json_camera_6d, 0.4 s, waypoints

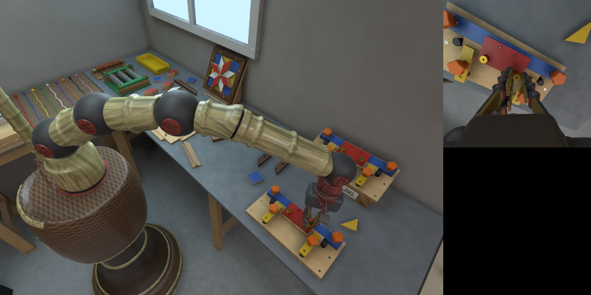R 295 247 779, 2 70 71, 95 20 -22, 15. Base. Camera 820, -1 -70 -71
{"arm": {"position": [0.295, 0.247, 0.779], "rotation": [0.299, -0.685, 0.664, 0.954, 0.201, -0.221], "gripper": 0.015}, "base": [0.000, 0.000, 0.000]}

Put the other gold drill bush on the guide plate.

{"arm": {"position": [0.292, 0.251, 0.784], "rotation": [0.299, -0.686, 0.664, 0.954, 0.201, -0.221], "gripper": 0.010}, "base": [0.000, 0.001, 0.000]}
